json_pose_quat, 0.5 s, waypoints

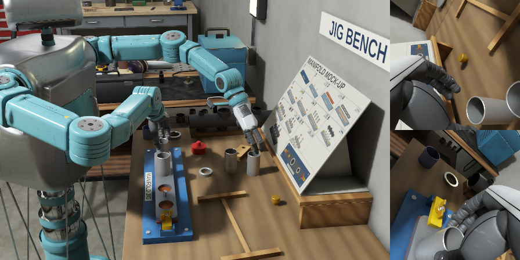R 384 72 104, 7 1 -100, -1 100 1, 34, tips 15 19 125, 21 67 125, 4 69 126. L 683 116 108, 29 18 -94, -51 86 0, 55, tips 15 -12 124, 22 -82 125, 4 -82 125. Base. Camera 809 -1063 713, -24 87 -43, 97 26 -1
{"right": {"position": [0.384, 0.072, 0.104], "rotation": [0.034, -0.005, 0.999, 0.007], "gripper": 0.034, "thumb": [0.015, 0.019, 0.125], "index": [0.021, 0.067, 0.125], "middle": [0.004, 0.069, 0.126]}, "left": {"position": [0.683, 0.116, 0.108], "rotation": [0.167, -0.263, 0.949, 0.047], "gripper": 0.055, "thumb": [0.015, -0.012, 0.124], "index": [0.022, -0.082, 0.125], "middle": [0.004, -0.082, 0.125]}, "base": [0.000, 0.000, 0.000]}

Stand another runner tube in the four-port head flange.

{"right": {"position": [0.384, 0.073, 0.097], "gripper": 0.019, "thumb": [0.016, 0.038, 0.121], "index": [0.020, 0.056, 0.122], "middle": [0.004, 0.062, 0.124]}}
